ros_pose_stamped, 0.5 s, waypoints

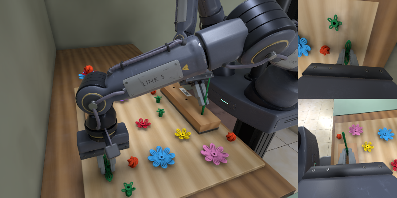R 310 94 100, 0 71 -71, 100 0 0, 7. L 657 182 26, 0 0 -100, 100 -3 0, 14. Base. Camera 681 512 432, -32 -79 -53, -93 37 2
right_pose: {position: {x: 0.3105, y: 0.0939, z: 0.0999}, orientation: {x: -0.654, y: -0.652, z: -0.271, w: 0.270}}
right_gripper: {position: 0.0069}
left_pose: {position: {x: 0.6568, y: 0.1816, z: 0.0264}, orientation: {x: 0.716, y: 0.698, z: 0.000, w: 0.002}}
left_gripper: {position: 0.0144}
base: {forward: 0.0000, left: 0.0000, turn_left: 0.000}

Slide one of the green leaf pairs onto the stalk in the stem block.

right_pose: {position: {x: 0.3102, y: 0.0941, z: 0.0977}, orientation: {x: -0.654, y: -0.653, z: -0.271, w: 0.270}}
right_gripper: {position: 0.0000}
left_pose: {position: {x: 0.6575, y: 0.1810, z: 0.0265}, orientation: {x: 0.716, y: 0.698, z: 0.000, w: 0.002}}
left_gripper: {position: 0.0130}
